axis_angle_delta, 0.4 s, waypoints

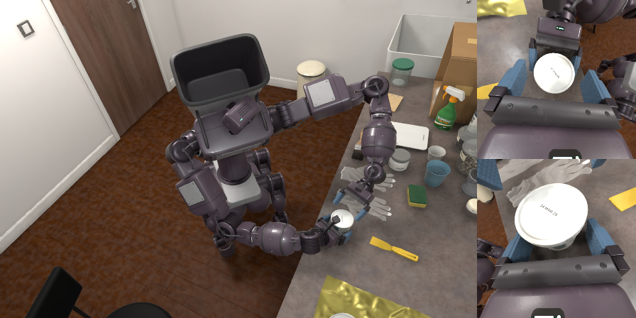R 656 273 27, -33 86 -38, 94 35 -1, 94. L 642 312 109, 28 -77 -57, -94 -35 1, 94. Camera 1272 -187 1205, -69 12 -71, 30 95 -12

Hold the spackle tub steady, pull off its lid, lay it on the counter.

right position: -0.2 0.6 0.0; rotation: -0.20 -0.93 -0.32 0.6; gripper: 6.5
left position: 0.1 -0.3 -0.3; rotation: 0.25 0.96 -0.12 0.5
